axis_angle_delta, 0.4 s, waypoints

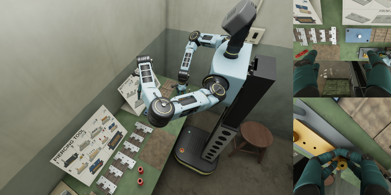R 302 -95 68, -1 0 -100, 64 -77 -1, 0, tips 19 -8 126, 19 2 124, -19 18 131, -19 -17 131. L 425 236 362, 0 0 -100, 0 -100 0, 112, tips 19 66 131, 19 -66 131, -19 -66 131, -19 66 131. Base. Camera 84 742 1002, 37 -54 -75, -87 -49 -8

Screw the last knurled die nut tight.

right position: 0.3 -2.0 0.0; rotation: -0.01 0.00 -1.00 63.3; thumb: 0.0 -0.5 0.2; index: 0.0 0.5 0.1; middle: 0.0 -1.4 -0.6; ring: 0.0 1.4 -0.6
left position: 0.0 0.0 0.0
base: 0.0 0.0 0.0
